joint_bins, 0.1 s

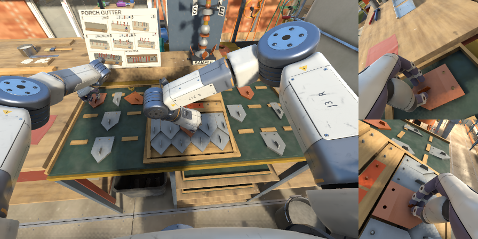R joints 103 7 -118 99 -92 103 8, 496 -80 91, 26 -6 -97, -8 -100 4, 0, tips 14 41 125, 24 54 126, 6 55 125, -10 43 56, -22 42 51. L joints 89 21 -122 37 -107 75 -60, 747 397 53, 19 6 -98, 1 -100 -6, 20, tips 15 -29 124, 23 -64 126, 6 -64 126, -10 -40 66, -22 -39 59. Torso joints 730. Base. Camera 128 -6 559, 65 -5 -76, -8 -100 0

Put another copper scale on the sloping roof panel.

127 128 127 128 127 127 128 0 128 128 128 128 128 128 128 128 128 128 128 128 128 128 128 126 126 128 125 128 127 127 54 128 128 128 128 128 128 128 128 128 128 128 128 128 128 128 128 128 128 128
